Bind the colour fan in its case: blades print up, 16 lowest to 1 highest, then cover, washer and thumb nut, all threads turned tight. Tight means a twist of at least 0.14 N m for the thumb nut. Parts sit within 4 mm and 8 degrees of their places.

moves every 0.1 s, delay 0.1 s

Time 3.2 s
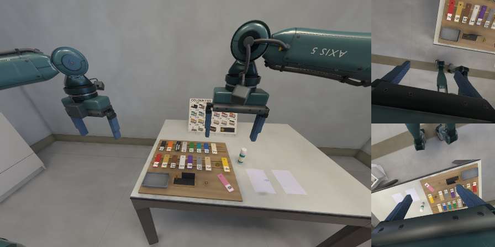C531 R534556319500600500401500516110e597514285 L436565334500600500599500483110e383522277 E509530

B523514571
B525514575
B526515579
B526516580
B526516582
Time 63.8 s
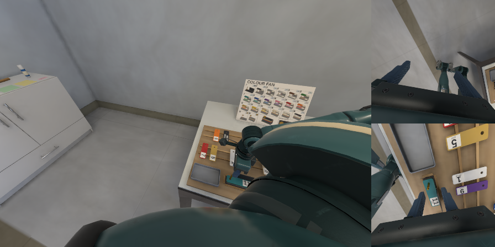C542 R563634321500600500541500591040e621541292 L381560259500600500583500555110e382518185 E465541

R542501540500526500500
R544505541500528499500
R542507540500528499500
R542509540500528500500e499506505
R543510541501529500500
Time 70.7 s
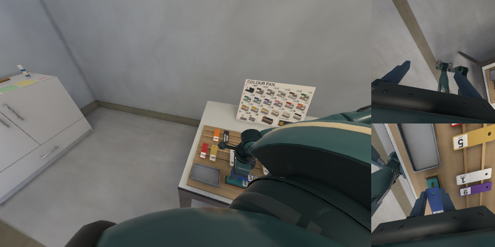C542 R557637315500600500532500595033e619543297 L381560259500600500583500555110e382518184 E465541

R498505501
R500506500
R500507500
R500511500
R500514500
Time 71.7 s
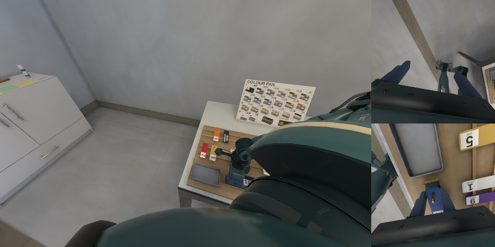C542 R556649315500600500531500595033e614547305 L381560259500600500583500555110e382518184 E465541

hold
R501500500
hold
hold
R500500500500499500510
R500500500500499500506
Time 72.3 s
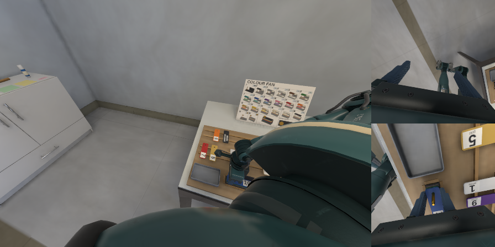C542 R556649315500600500531500595033e614547305 L381560259500600500583500555110e382518184 E465541

hold
hold
R500499500
R500491500
R500481500
R500472500
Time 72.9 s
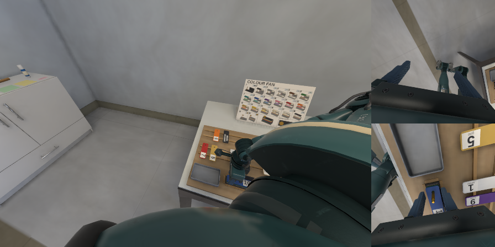C542 R556645315500600500530500595039e616545303 L381560259500600500583500555110e382518184 E465541

R501468502500501499500
R505474508500506499500e511495480
R511483515500513500500
R515493520500521500500
R517498523500526500500
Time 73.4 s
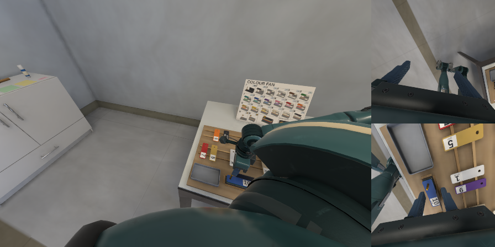C542 R560634321500600500548500588039e620542293 L381560259500600500583500555110e382518185 E465541

R518500524500528500500
R518501523500528500500
R517503522500529500500
R517505523500529500500
R517507522500528500500e499505503
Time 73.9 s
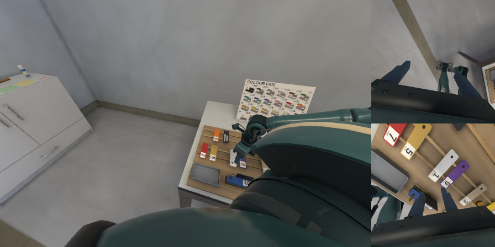C542 R570635333500600500586500551039e621542292 L381560259500600500583500555110e382518184 E465541

R517509522500529500500e499506504
R516510521500529499500
R516511521500528499500
R516512521501528500500
R516513520501528500500
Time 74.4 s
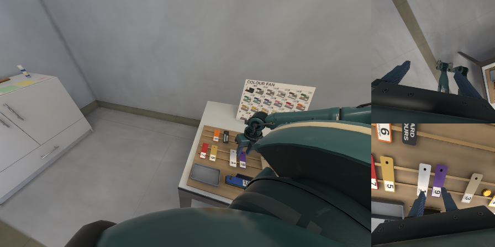C542 R579641345500600500600500499039e619544296 L381561259500600500583500555110e382518184 E465541

R514512518500524500500
R511510515500518499500
R508507509500511499500
R504503504501505500500
R501501502
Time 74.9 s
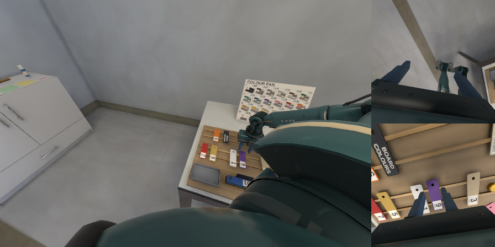C542 R584645352500600500595500469039e617545300 L381561259500600500583500555110e382518184 E465541

R500500500500500500500
R500500500
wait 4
R500504501
R501509503
R502513504
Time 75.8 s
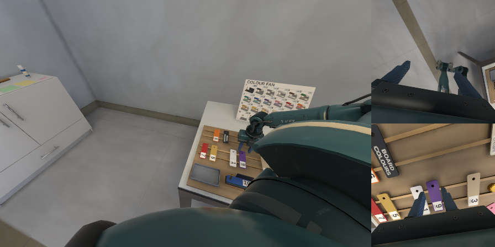C542 R584647352500600500595500469039e616546302 L381561259500600500583500555110e382518184 E465541

R502513504
R501512502
R500511500
R500507500
R500503500
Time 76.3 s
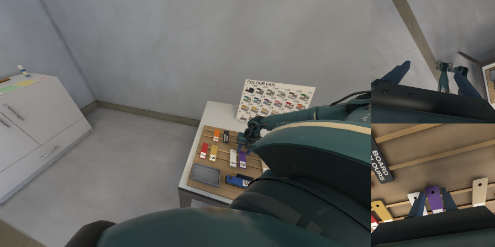C542 R585653353500600500595500469039e614547306 L381561259500600500583500555110e382518184 E465541

hold
hold
hold
R500500500500500500491
hold
hold
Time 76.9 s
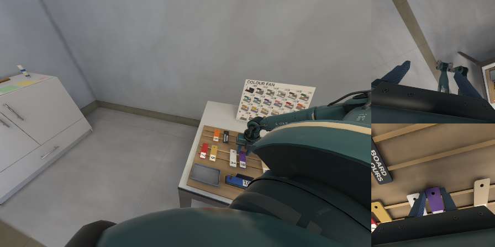C542 R585653353500600500595500469034e614547306 L381561259500600500583500555110e382518184 E465541

hold
R500500500500500500496
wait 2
R500494500
R500486500500499500500
R500477499500494500500
R498472497500487500500e510497483
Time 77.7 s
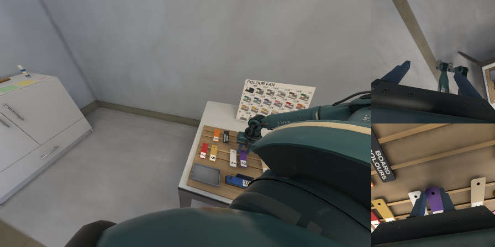C542 R585648353500600500596500473033e616546302 L381561259500600500583500555110e382518184 E465541

R493473491500480500500e510497481
R489477484500475500500e510497481
R486483478500472500500e507497484
R484490475499471500500e506497487
R483494473499471500500
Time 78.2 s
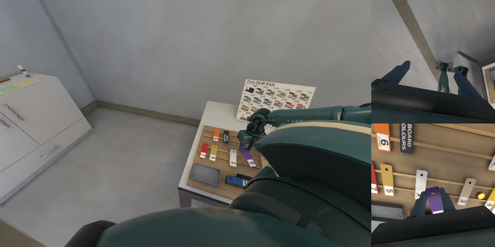C542 R579637344500600500598500519033e621544293 L381560259500600500583500555110e382518184 E465541

R483496473499472500500
R482498472500472500500
R482499472500472501500
R482500472499472501500
R483501472499472500500
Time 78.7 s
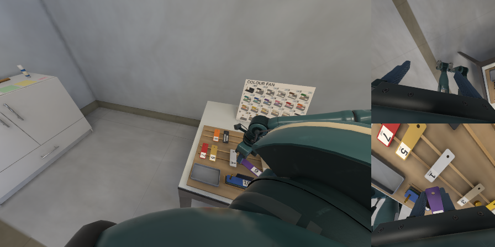C542 R569635329500600500574500567033e621542290 L381561259500600500583500555110e382518184 E465541

R483501473500472500500e499502501
R482500473500473500500
R485500477500477501500
R488501480499482500500
R492500487499489500500
